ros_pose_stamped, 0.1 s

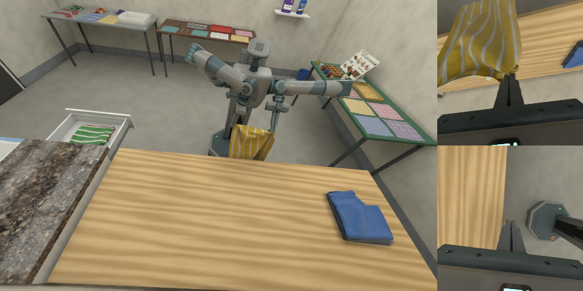R 562 -125 1092, 0 -14 -99, -100 2 0, 2. L 560 122 1087, 71 -1 -71, 2 100 0, 3. Base. Camera 1277 -220 1752, -63 3 -77, -8 99 11
right_pose: {position: {x: 0.5622, y: -0.1253, z: 1.0925}, orientation: {x: 0.698, y: -0.713, z: 0.048, w: 0.048}}
right_gripper: {position: 0.0019}
left_pose: {position: {x: 0.5596, y: 0.1221, z: 1.0874}, orientation: {x: 0.012, y: 0.924, z: -0.002, w: 0.382}}
left_gripper: {position: 0.0027}
base: {forward: 0.0000, left: 0.0000, turn_left: 0.000}

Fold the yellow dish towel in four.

right_pose: {position: {x: 0.5622, y: -0.1252, z: 1.0926}, orientation: {x: 0.698, y: -0.713, z: 0.048, w: 0.048}}
right_gripper: {position: 0.0028}
left_pose: {position: {x: 0.5589, y: 0.1293, z: 1.0875}, orientation: {x: 0.013, y: 0.924, z: -0.003, w: 0.382}}
left_gripper: {position: 0.0000}
base: {forward: 0.0000, left: -0.0001, turn_left: 0.000}
